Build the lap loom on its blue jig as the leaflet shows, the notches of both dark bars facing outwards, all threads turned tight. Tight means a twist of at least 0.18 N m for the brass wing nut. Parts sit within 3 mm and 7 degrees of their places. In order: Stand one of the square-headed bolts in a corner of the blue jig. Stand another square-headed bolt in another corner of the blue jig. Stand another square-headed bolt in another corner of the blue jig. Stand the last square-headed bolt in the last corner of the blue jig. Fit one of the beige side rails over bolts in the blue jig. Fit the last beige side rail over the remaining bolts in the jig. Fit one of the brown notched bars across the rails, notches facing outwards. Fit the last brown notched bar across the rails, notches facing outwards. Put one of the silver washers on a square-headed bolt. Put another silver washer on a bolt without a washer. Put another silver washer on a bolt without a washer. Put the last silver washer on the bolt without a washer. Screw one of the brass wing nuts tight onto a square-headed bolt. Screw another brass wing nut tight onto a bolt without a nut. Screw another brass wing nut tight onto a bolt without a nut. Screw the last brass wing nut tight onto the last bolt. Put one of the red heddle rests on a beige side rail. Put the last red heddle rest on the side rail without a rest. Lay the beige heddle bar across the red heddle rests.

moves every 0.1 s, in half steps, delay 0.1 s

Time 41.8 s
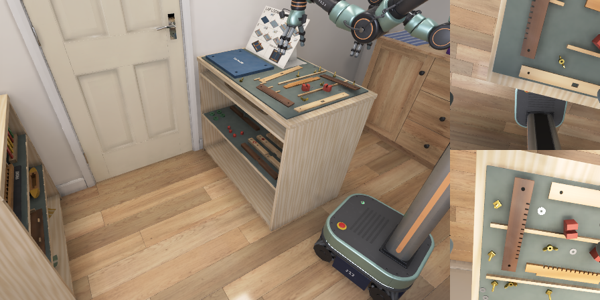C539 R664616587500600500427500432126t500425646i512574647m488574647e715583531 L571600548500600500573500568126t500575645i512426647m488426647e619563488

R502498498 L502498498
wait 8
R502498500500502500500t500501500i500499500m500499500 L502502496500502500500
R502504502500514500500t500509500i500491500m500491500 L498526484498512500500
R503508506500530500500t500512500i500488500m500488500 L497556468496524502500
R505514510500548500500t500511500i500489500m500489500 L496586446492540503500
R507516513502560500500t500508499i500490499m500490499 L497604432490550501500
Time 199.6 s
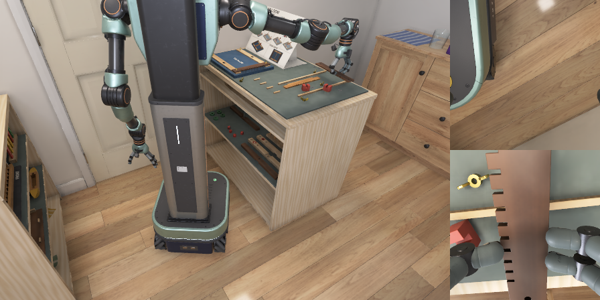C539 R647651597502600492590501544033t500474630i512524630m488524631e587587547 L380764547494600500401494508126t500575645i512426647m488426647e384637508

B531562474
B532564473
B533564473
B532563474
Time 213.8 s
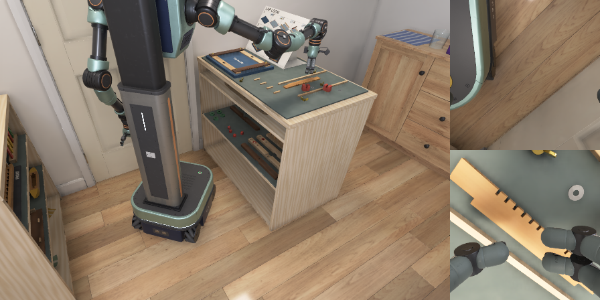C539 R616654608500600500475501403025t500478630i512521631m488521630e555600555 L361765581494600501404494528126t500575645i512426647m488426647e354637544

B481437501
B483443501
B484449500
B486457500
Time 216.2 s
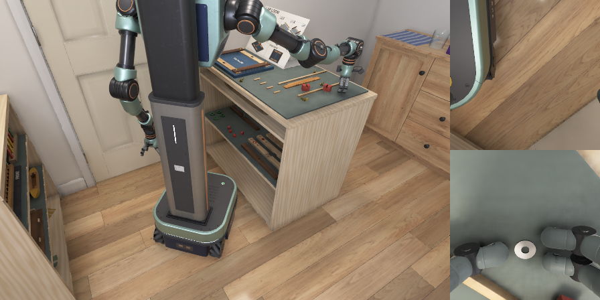C539 R652670586500600500475500403026t500478629i512520630m488521630e590604538 L395765559494600501404494528126t500575645i512426647m488426647e391637521

R498500498t500505500
Ri500495500m500496500
Rt500503500i500495500m500496500
Rt500502500m500496500
R498498500t500502500i500496500m500496500
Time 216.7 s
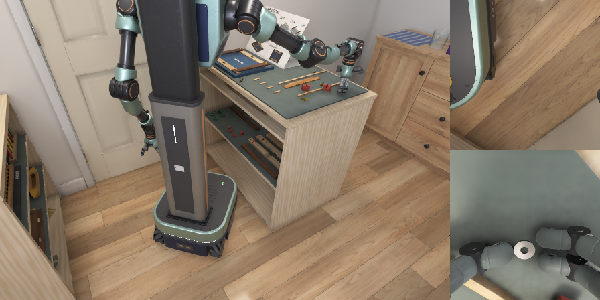C539 R652670586500600500475500403017t500482629i512516630m488517630e590604538 L395765559494600501404494528126t500575645i512426647m488426647e391637521

Rt500503500i500496500m500496500
Rt500503500i500496500m500496500
R498500498t500504500i500496500m500496500
Rt500499500i500496500m500500501
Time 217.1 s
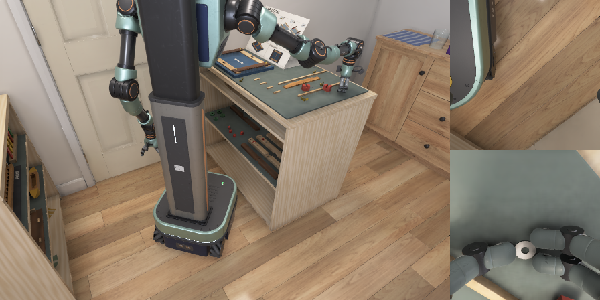C539 R652670586500600500475500403011t500485629i512512630m488513630e590604538 L395765559494600501404494528126t500575645i512426647m488426647e391637521

Rt500499500i500496500
R498500498i500496500
Ri500496500m500501500
Rt500502500i500500499m500499500
Rt500504499i500499499m500497499
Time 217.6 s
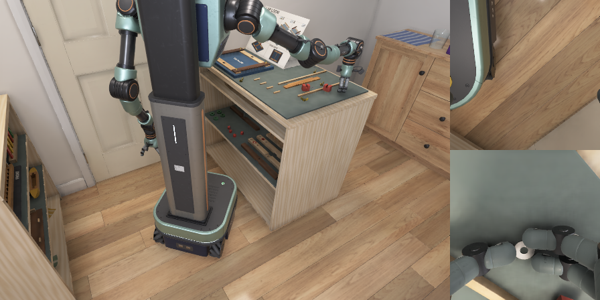C539 R652670586500600500475500403008t500484629i512506630m488512630e590604538 L395765559494600501404494528126t500575645i512426647m488426647e391637521

hold
hold
Rm500496499
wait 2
R496494498
R496486498500502500500
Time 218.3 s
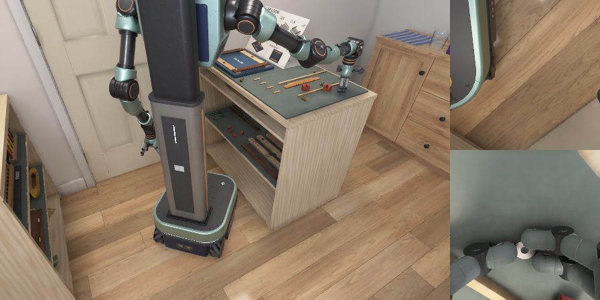C539 R652670586500600500475500403007t500485629i512506629m488513631e590604538 L395765559494600501404494528126t500575645i512426647m488426647e391637521

R498480498
R498476498
R498476500t500504498i500499500m500495497
R498476500
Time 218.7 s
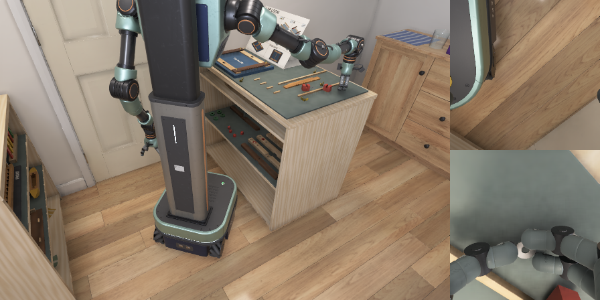C539 R652666586500600500475500403007t500486629i512506629m488513631e590603537 L395765559494600501404494528126t500575645i512426647m488426647e391637521

R498484498
hold
R498496498
hold
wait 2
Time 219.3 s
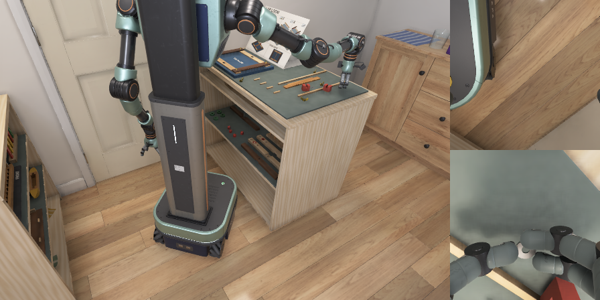C539 R652664586500600500475500403006t500486629i512505629m488513631e591603536 L395765559494600501404494528126t500575645i512426647m488426647e391637521

hold
R498496500
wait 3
R496470500
R490444505
R466438522500496500500
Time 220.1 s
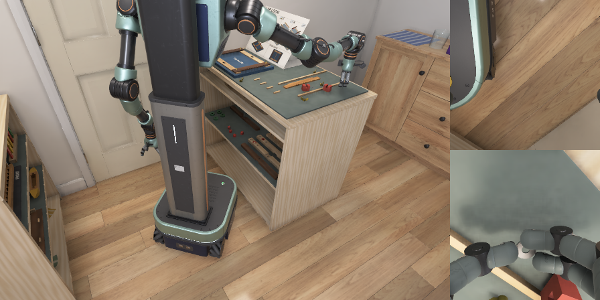C539 R652661587500600500475500403006t500486629i512505629m488513631e591602536 L395765559494600501404494528126t500575645i512426647m488426647e391637521

R438452541500490500500t500503499m500494496
R416474559500486500500
R411490566500486500500
R409498568500486500500
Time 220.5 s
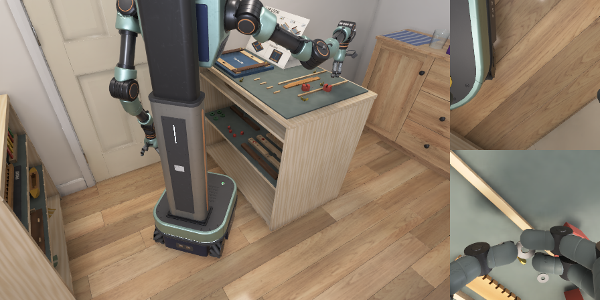C539 R639653596500600500482500402006t500485630i512505629m488513631e591603534 L395765559494600501404494528126t500575645i512426647m488426647e391637521

R409496568500484500500
R407496566500484502500
R405498569502484502500
R409498566502486500500
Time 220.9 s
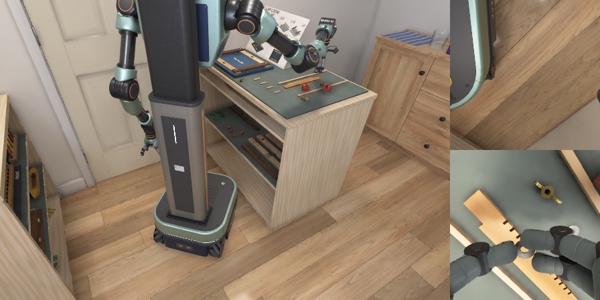C539 R621653610500600500492500400006t500485630i512505629m488513630e584611542 L395765559494600501404494528126t500575645i512426647m488426647e391637521

R409498566500486500500
R411496566500486500500
R409496568500484500500
R409498566500484500500
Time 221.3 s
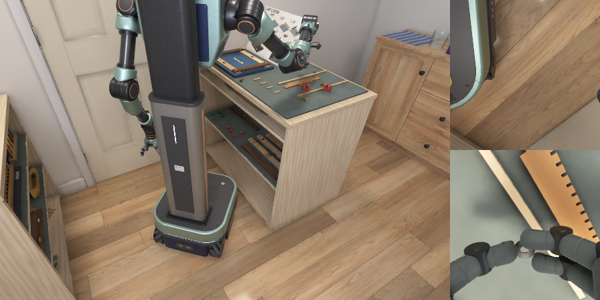C539 R603653625500600500503500400006t500485630i512505629m488513630e574618554 L395765559494600501404494528126t500575645i512426647m488426647e391637521

R408498564500486500500
R409498566500486500500
R409496566500484500500m500495498
R409498566500484500500
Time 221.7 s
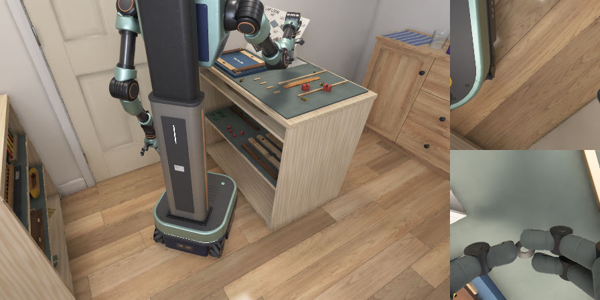C539 R584653639500600500513500401006t500485630i512505629m488513630e559621567 L395765559494600501404494528126t500575645i512426647m488426647e391637520

R409498566502486500500
R412498564502486500500
R420500559502488500500
R437510547500490500500
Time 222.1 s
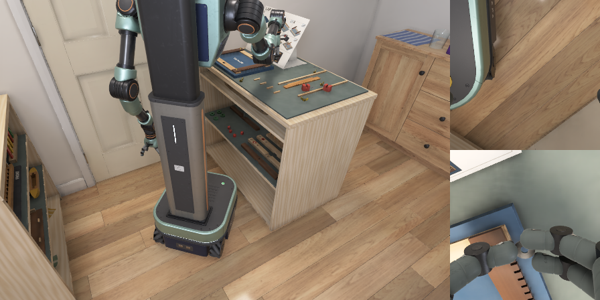C539 R566653652500600500524500403006t500485630i512505629m488513631e545619579 L395765559494600501404494528126t500575645i512426647m488426647e391637520

R455520531500492500500
R477516514
R490508505
hold
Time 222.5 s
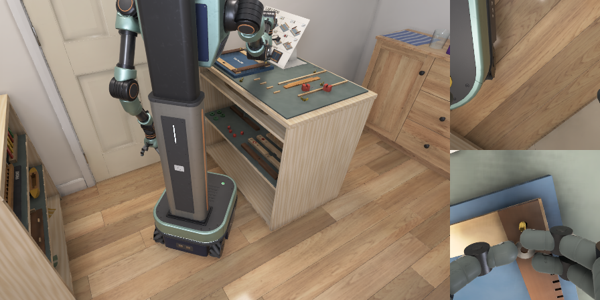C539 R558656659500600500528500404006t500485630i512505629m488513631e538616584 L395765559494600501404494528126t500575645i512426647m488426647e391637520

hold
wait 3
R502498496
R504498496
hold
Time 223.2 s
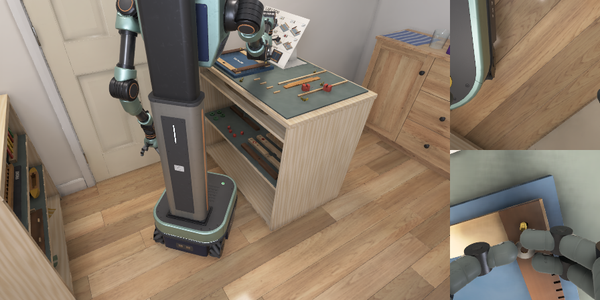C539 R558656659500600500528500404006t500485630i512505629m488513631e538616584 L395765559494600501404494528126t500575645i512426647m488426647e391637520

hold
hold
R500500500
R504502502
R508502503t500504497m500496499
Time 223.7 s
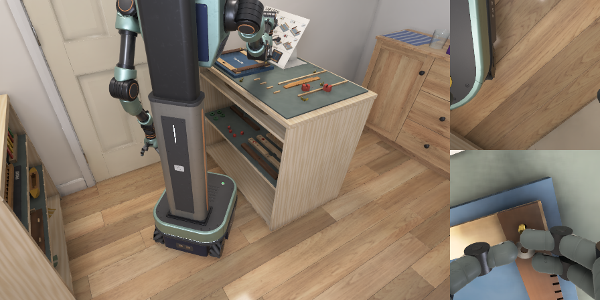C539 R559657659500600500528500404006t500485630i512505629m488513631e538616584 L395765559494600501404494528126t500575645i512426647m488426647e391637520

R510502503
R510502503
R508504503t500504498m500494497
R508504503
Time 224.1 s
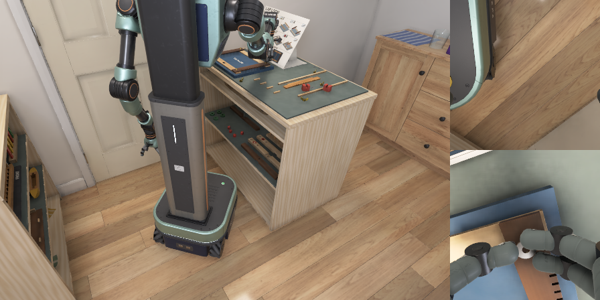C539 R561657660500600500528500404006t500486629i512505629m488513632e539615584 L395765559494600501404494528126t500575645i512426647m488426647e391637520

R504504502
R500502498
R496504496
R496504496
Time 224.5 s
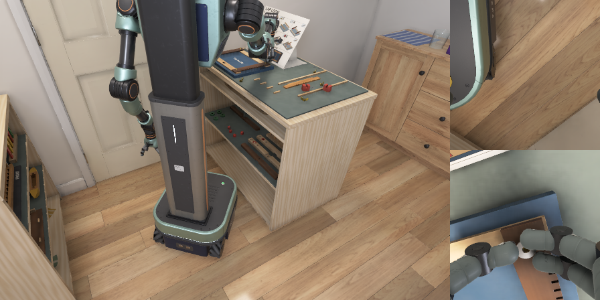C539 R561659660500600500528500404006t500486629i512505629m488513632e540614585 L395765559494600501404494528126t500575645i512426647m488426647e391637520

R496502496
R496502496
R498504498
R500506498
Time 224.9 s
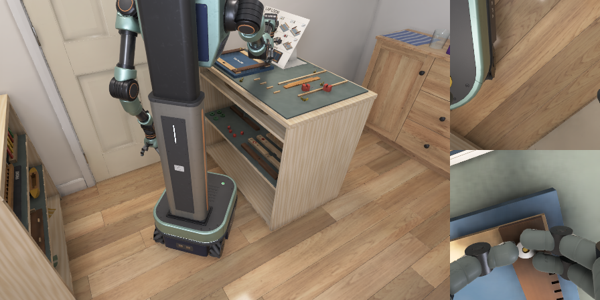C539 R561660660500600500528500404006t500486629i512505629m488513632e539615584 L395765559494600501404494528126t500575645i512426647m488426647e391637520

R500508498
R500510498
R500508498
R500506498
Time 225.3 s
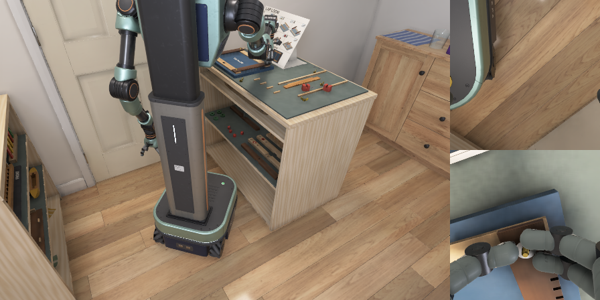C539 R561662660500600500528500404006t500486629i512505629m488513632e539615584 L395765559494600501404494528126t500575645i512426647m488426647e391637520

R500498498
hold
hold
hold
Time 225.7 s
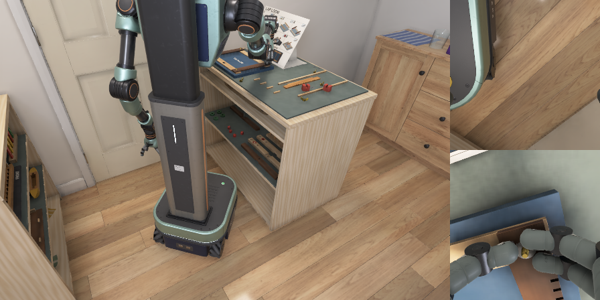C539 R561662660500600500528500404006t500486630i512505629m488513631e539615584 L395765559494600501404494528126t500575645i512426647m488426647e391637520

hold
hold
Rt500502499m500496498
R498498500t500501500m500499500
Rt500499500i500501500m500501500
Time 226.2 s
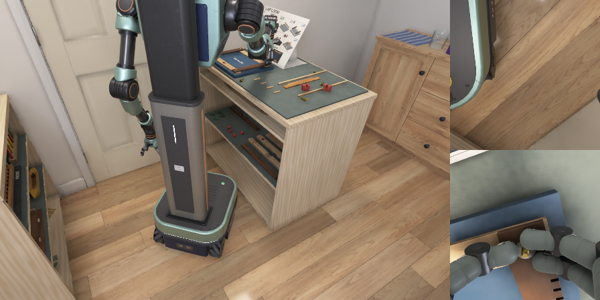C539 R561662660500600500528500404006t500486630i512505629m488513631e539615584 L395765559494600501404494528126t500575645i512426647m488426647e391637520

Rt500497500i500503500m500503500
R500498498t500496500i500504500m500504500
Rt500497500i500504500m500504500
Rm500503500
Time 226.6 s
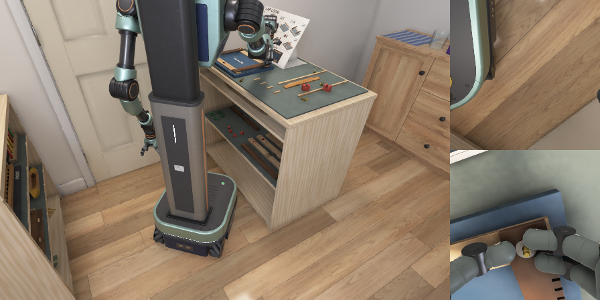C539 R561662660500600500528500404012t500483630i512507629m488516631e539615584 L395765559494600501404494528126t500575645i512426647m488426647e391637520

hold
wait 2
R500494498
R500486498
R500478498i500505501m500499500
